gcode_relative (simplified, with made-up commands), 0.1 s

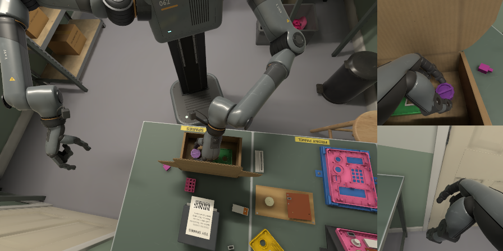R 516 -500 943, 34 25 -91, 70 -72 6, 39, tips 17 8 124, 27 84 125, 6 44 75, -13 40 67. L 587 -90 828, -9 -47 -88, -99 9 6, 22, tips 18 -16 124, 25 -64 125, 6 -45 66, -13 -42 59. Base. Camera 743 -70 1523, -38 -4 -92, 22 97 -13

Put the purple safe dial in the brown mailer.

T1 G91 G1 X0.0 Y0.0 Z0.0 A0.0 B0.0 C0.0 S39.1
T2 G91 G1 X-0.2 Y1.2 Z-3.1 A0.0 B0.0 C0.0 S7.2
T2 M100 (thumb) -0.9 3.4 0.8
T2 M100 (index) 1.0 -2.7 1.0
